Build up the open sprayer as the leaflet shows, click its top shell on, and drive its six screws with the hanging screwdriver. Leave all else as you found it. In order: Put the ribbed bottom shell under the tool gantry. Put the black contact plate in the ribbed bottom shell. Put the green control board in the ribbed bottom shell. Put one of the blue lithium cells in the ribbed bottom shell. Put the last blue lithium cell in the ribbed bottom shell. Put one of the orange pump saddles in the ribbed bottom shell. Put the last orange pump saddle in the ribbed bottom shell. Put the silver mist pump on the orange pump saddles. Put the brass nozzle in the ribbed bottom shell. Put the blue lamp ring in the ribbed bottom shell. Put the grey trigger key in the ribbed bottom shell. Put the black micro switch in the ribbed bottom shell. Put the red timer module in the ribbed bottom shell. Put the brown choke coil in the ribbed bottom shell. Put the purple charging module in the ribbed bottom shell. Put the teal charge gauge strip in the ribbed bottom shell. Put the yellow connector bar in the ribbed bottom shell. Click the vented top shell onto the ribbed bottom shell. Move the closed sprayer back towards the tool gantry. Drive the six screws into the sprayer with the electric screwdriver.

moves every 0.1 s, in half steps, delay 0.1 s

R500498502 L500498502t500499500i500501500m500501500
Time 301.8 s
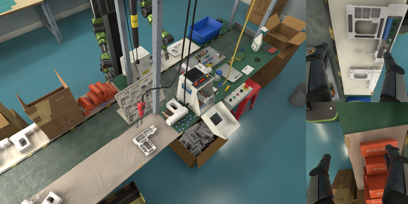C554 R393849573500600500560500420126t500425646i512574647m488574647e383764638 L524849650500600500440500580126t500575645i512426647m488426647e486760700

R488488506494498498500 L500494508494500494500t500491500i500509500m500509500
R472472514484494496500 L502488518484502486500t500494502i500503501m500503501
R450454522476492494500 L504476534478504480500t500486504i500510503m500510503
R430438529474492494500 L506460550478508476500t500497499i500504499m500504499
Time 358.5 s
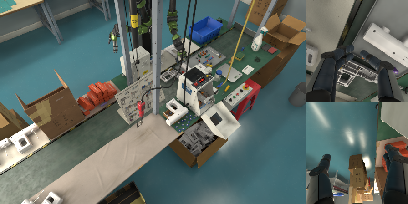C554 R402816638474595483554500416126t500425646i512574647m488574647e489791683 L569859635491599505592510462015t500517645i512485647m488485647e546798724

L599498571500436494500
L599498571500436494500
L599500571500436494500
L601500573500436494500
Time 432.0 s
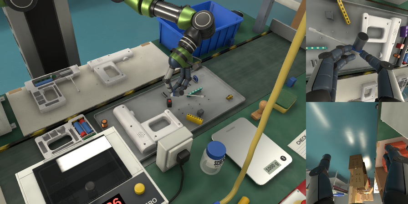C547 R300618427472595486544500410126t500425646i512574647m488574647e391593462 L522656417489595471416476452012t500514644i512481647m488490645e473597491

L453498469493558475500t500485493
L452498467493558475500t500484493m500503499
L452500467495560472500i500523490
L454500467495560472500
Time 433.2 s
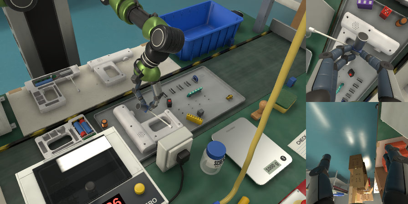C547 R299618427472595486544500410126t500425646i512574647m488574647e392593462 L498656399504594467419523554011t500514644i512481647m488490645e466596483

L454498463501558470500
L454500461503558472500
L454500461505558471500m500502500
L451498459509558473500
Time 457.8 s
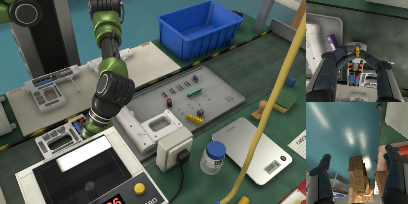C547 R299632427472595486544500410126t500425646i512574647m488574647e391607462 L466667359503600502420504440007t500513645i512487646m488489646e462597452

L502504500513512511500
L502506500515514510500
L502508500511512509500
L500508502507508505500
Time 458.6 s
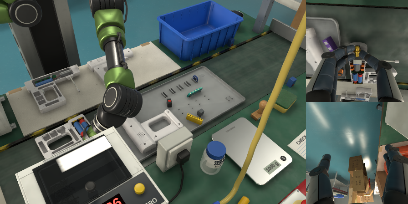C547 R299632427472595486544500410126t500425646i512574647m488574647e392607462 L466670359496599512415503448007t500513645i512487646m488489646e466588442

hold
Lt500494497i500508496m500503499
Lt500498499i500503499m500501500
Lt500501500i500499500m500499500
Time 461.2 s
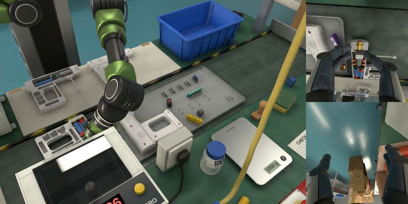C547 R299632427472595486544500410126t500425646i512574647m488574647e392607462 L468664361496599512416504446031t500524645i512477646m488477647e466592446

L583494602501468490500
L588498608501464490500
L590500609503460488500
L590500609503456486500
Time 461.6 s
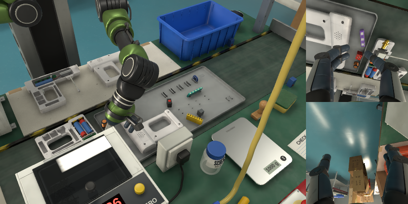C547 R299632427472595486544500410126t500425646i512574647m488574647e391607462 L481662376499599512427508432035t500526645i512474646m488475647e467603463

L590500609503454486500
L590500609500452484500
L590500609500452484500
L590500609500452484500
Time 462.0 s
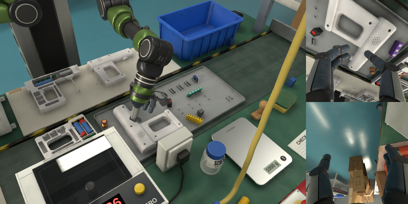C547 R299632427472595486544500410126t500425646i512574647m488574647e391607462 L500662397504599513453514413035t500526645i512474646m488475647e465610483

L590498609498452484500
L590498609498452484500
L590500609498452482500
L590500609498454482500
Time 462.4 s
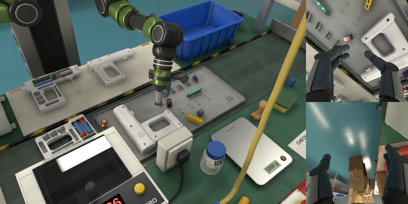C547 R299632427472595486544500410126t500425646i512574647m488574647e391607462 L514662414509599514478515404035t500526645i512474646m488475647e462612492

L590500607496456484500
L590500607496458484500
L588500608496460484500
L585500604497464486500
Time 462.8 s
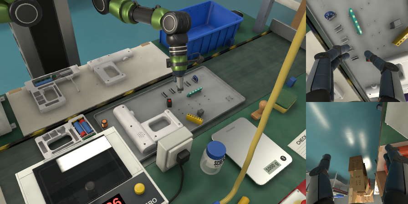C547 R299632427472595486544500410126t500425646i512574647m488574647e391607462 L531662433513598514506513401035t500526645i512474646m488475647e458614500

L578504594497468488500
L569508581497474490500
L553514565499482492500
L539516546499488494500
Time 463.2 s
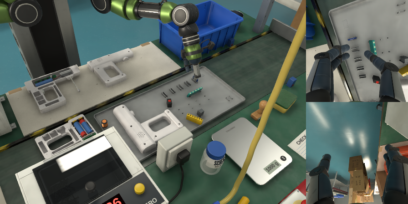C547 R299632427472595486544500410126t500425646i512574647m488574647e391607462 L546663451517597515529509405035t500526645i512474646m488475647e457614503

L523512528
hold
hold
L498498500
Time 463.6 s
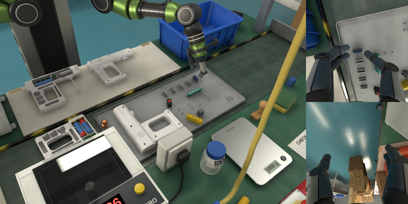C547 R299631427472595486544500410126t500425646i512574647m488574647e391607462 L550665456518597515532509406035t500526645i512474646m488475647e458614503

hold
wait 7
L500500502
hold
hold
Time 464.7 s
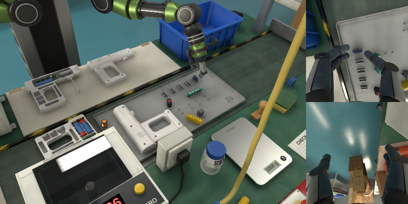C547 R299632427472595486544500410126t500425646i512574647m488574647e391607462 L550665456519597515532509406035t500526645i512474646m488475647e458614503

L498498500
hold
hold
hold
hold
hold
hold
L498498500
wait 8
L498518500
L498536500500502498500
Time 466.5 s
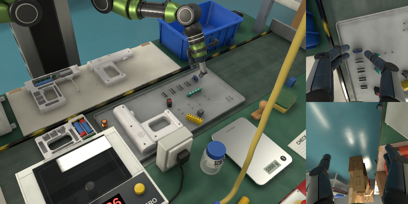C547 R299632427472595486544500410126t500425646i512574647m488574647e391607462 L550665455519597515532509406035t500526645i512474646m488475647e458614503

L498546502
L498542502
L498526502
L498512500
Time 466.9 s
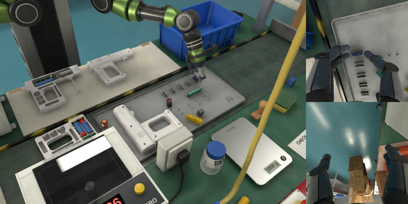C547 R299632427472595486544500410126t500425646i512574647m488574647e391607462 L550672455519597515532509406035t500526645i512474646m488475647e457614503

hold
hold
hold
Lt500496500i500505500m500506499
hold
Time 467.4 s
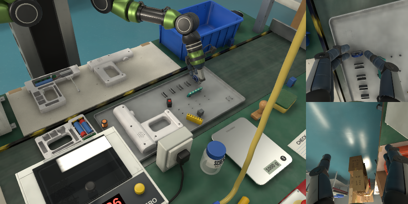C547 R299632427472595486544500410126t500425646i512574647m488574647e391607462 L550673455519597515532508405033t500526645i512475646m488476647e457614503

Lt500496500i500505500m500505500
Lt500496500i500505500m500504500
Lt500501500i500505500m500499500
Lt500499500i500501500m500502500
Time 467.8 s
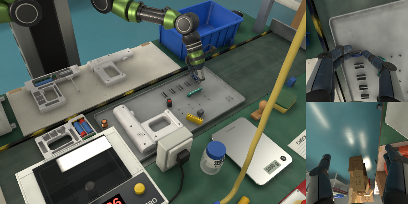C547 R299632427472595486544500410126t500425646i512574647m488574647e391607462 L550673455520597515532508405025t500522645i512481646m488479647e457614503

Lt500494498i500503499m500506498
Lt500488496i500506497m500510497
Lt500488496i500507497m500510497
Lt500489496i500506498m500512496
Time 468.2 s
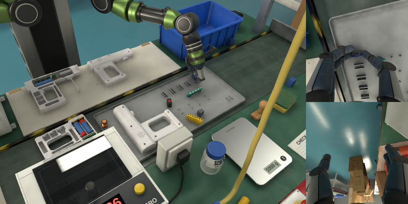C547 R299632427472595486544500410126t500425646i512574647m488574647e391607462 L550673455519597515532508406018t500519644i512487644m488479647e457614503

Lt500491497m500514496
hold
Lm500515495
Li500501500
L500484502
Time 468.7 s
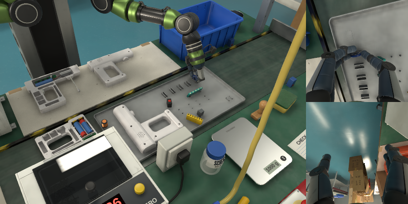C547 R299632427472595486544500410126t500425646i512574647m488574647e391607462 L550673455519597515532508406016t500518644i512490643m488479647e457614503

L500460502
L489436489500506502500
L466424467500516504500
L443434440498526504500
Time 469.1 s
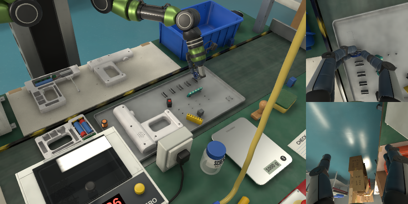C547 R299631427472595486544500410126t500425646i512574647m488574647e391607462 L549666454519597515530509405016t500518644i512491643m488479647e457614503

L423458419498532504500
L412482407499538506500
L407496401499542506500
L407500401499546506500
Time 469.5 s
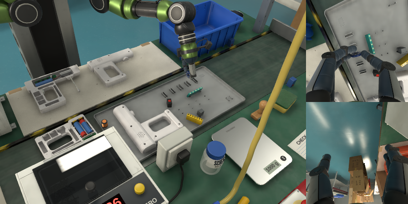C547 R299632427472595486544500410126t500425646i512574647m488574647e391607462 L538659442519597511513509401016t500518644i512491643m488479647e455614503

L407502401497548506500
L407502401496550504500
L407502399496552504500
L407502399496554504500
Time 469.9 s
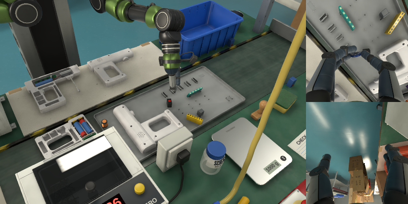C547 R299632427472595486544500410126t500425646i512574647m488574647e391607462 L520660423519598504481508402016t500518644i512491643m488479647e456614501

L407502399496554502500t500492498m500516494
L407502399496554500500
L407502399496554500500
L407502399498554500500
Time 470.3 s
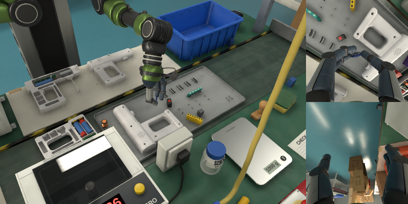C547 R299632427472595486544500410126t500425646i512574647m488574647e391607462 L506660407519598498454507411016t500518644i512491643m488479647e458613497

L407502399498554500500
L407502399496552498500
L407500401496548498500
L410500403496546496500
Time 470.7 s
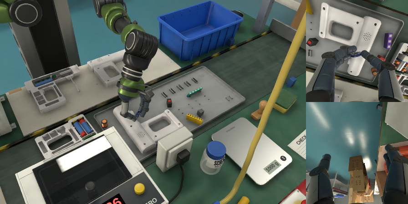C547 R299632427472595486544500410126t500425646i512574647m488574647e391607462 L489661389518598491428507431016t500518644i512491643m488479647e460612486

L410500403498542496500
L416504410498536496500
L425506419498530496500
L439512436498524498500
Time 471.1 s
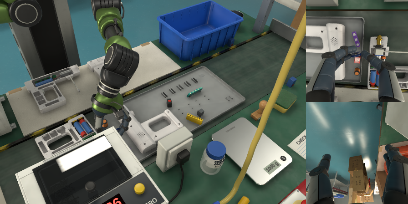C547 R299632427472595486544500410126t500425646i512574647m488574647e391607462 L473661372517597485413508452016t500518644i512491643m488479647e460608473

L453514451498518498500
L471514469
L484508486498506500500
hold
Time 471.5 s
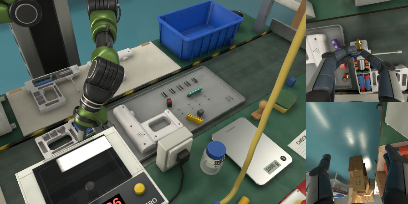C547 R299632427472595486544500410126t500425646i512574647m488574647e391607462 L464664362517597483408509462016t500518644i512491643m488479647e459604464

hold
hold
hold
hold
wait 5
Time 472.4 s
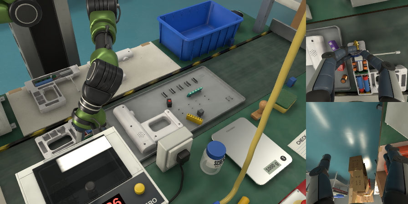C547 R299632427472595486544500410126t500425646i512574647m488574647e391607462 L463664361516597482407509463016t500518644i512491643m488479647e458604463

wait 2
L500506500502502502500
L498514498504504504500
L500518498
L500520500
L500518502
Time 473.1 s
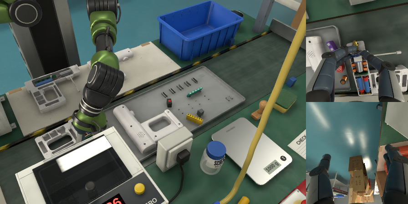C547 R299632427472595486544500410126t500425646i512574647m488574647e391607462 L463666361515598484407508465016t500518644i512491643m488479647e459603461

L500514502
L500508502
hold
hold
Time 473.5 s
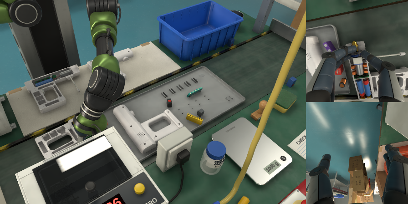C547 R299632427472595486544500410126t500425646i512574647m488574647e391607462 L463669361515598484407508465016t500518644i512491643m488479647e459602461

hold
Lt500496499m500508497
Lt500499500m500501500
Lt500501500i500498500m500499500
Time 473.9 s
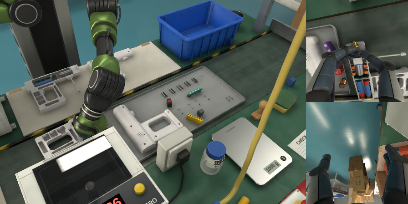C547 R299632427472595486544500410126t500425646i512574647m488574647e391607462 L463669361515598484407508465017t500519645i512491643m488479647e459602461

Lt500503500i500497500m500498500
Lt500504500i500495501m500497500
Lt500505500i500491502m500496500
Li500490502m500498500
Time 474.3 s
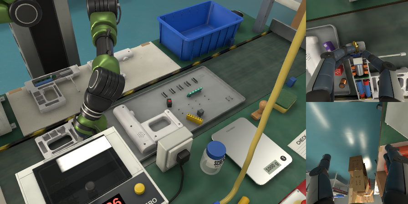C547 R299632427472595486544500410126t500425646i512574647m488574647e391607462 L463669361515598484407508465022t500522645i512488644m488476647e459602461

Li500491502
Li500493501
Li500496501
L500496502t500501501
